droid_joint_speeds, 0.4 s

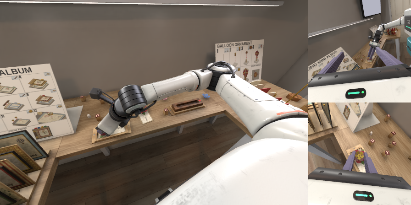R joints 86 32 -90 120 -125 63 53, 472 23 46, 47 44 -77, 68 -73 0, 34. L joints 11 43 45 111 -55 93 -46, 375 318 279, 42 -90 -7, -89 -40 -21, 128. Torso joints 202. Base. Head -29 42. Camera 143 -40 418, 65 -36 -67, -48 -88 0

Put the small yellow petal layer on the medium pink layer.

[-0.01, -0.02, -0.01, -0.02, 0.00, 0.01, -0.01, 0.62, 0.00, 0.00, 0.00, 0.00, 0.00, 0.00, 0.00, 0.00, 0.000, 0.000, 0.000, 0.000, 0.00, 0.00]
